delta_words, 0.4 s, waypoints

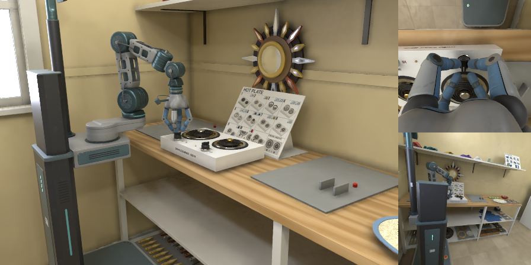R -105 386 1582, 1 100 0, 17 0 99, 27, tips 0 -24 155, 23 0 155, 0 22 155, -24 0 155. Base. Camera 505, 0 25 97, 100 2 0

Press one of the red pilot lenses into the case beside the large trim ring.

R right 36 up 37 away 88 tipaway 0 open 4t500498502i504500503m500505503r497500503 B500500500
